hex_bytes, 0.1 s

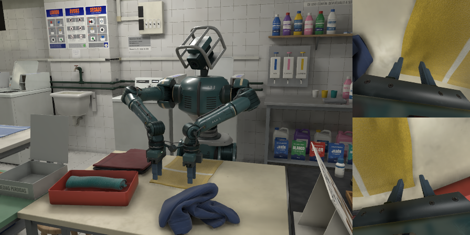R -92 536 1268, 0 100 -2, -31 -3 -95, 42. L 56 539 1231, 0 100 0, 30 0 95, 42. Base. Camera 1397, 0 22 98, 100 2 0

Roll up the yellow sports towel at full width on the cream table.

8037F07FF80A7FD8059E98008008008008008009E1800800800
